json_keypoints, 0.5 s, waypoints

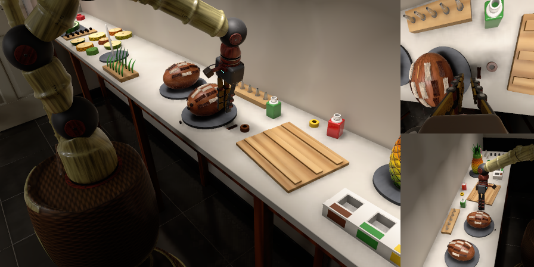R 516 -15 936, -2 24 -97, 12 -96 -24, 18. Base. Camera 40 -921 1510, 31 77 -55, 89 -44 -11
{"arm": {"points": [518.0, -43.1, 1053.0, 513.9, 3.6, 940.9, 518.3, -33.1, 931.9]}, "base": [0.0, 0.0, 0.000]}

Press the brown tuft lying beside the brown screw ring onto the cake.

{"arm": {"points": [522.3, -33.3, 1007.9, 521.1, -14.2, 887.9, 525.3, -52.0, 887.8]}, "base": [0.0, 0.1, 0.000]}
